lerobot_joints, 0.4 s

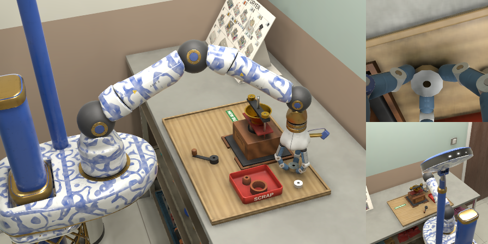R joints -1 58 -31 67 30 62 103, 631 -149 30, 1 1 -100, -70 -71 -1, 30, tips 0 -24 146, 21 12 146, -19 11 146. Torso joints 574. Base. Camera -11 -1308 1115, 20 80 -57, 96 -28 -6
{"j1.pos": -1.4, "j2.pos": 58.1, "j3.pos": -30.9, "j4.pos": 67.5, "j5.pos": 30.3, "j6.pos": 61.9, "j7.pos": 103.2, "grip.pos": 21, "thumb_x.pos": 0.0, "thumb_y.pos": -23.8, "thumb_z.pos": 146.4, "index_x.pos": 20.7, "index_y.pos": 11.6, "index_z.pos": 146.3, "middle_x.pos": -19.0, "middle_y.pos": 10.6, "middle_z.pos": 146.2, "t1.pos": 573.8, "forward.pos": 0.0, "left.pos": 0.0, "turn_left.pos": 0.0}

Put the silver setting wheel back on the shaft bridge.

{"j1.pos": -2.1, "j2.pos": 54.4, "j3.pos": -31.9, "j4.pos": 67.2, "j5.pos": 28.8, "j6.pos": 65.7, "j7.pos": 103.6, "grip.pos": 11, "thumb_x.pos": 0.0, "thumb_y.pos": -17.3, "thumb_z.pos": 143.9, "index_x.pos": 11.1, "index_y.pos": 6.8, "index_z.pos": 142.3, "middle_x.pos": -9.4, "middle_y.pos": 5.5, "middle_z.pos": 142.7, "t1.pos": 573.9, "forward.pos": 0.1, "left.pos": 0.0, "turn_left.pos": 0.0}
